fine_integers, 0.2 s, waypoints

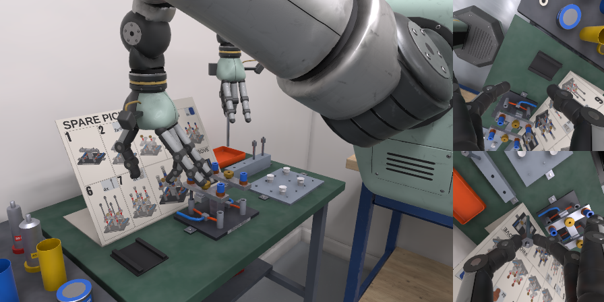R 571 -105 249, 1 -1 -100, -87 49 -1, 10, tips 0 -16 144, 23 84 143, 0 12 145, -23 90 140. L 423 272 223, 1 0 -100, 90 44 1, 50, tips 0 35 145, 23 -99 133, 0 -33 147, -23 -96 135. Base. Camera -47 613 463, 62 -71 -33, -75 -66 2
57127,-10497,24887,-15906,27061,-139,1047,0,-1649,14419,2303,8386,14318,0,1168,14529,-2303,8960,13966,42255,27184,22263,16608,26595,151,4960,0,3460,14485,2303,-9871,13259,0,-3270,14666,-2303,-9562,13513,0,0,0

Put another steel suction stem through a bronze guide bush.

55788,-5891,25132,-15920,27057,-71,0,0,-760,14050,2303,8868,13948,0,-190,13950,-2303,9021,13932,42281,27170,22288,16607,26590,152,5037,0,3500,14489,2303,-10356,12789,0,-3324,14679,-2303,-9957,13156,2,-13,-4
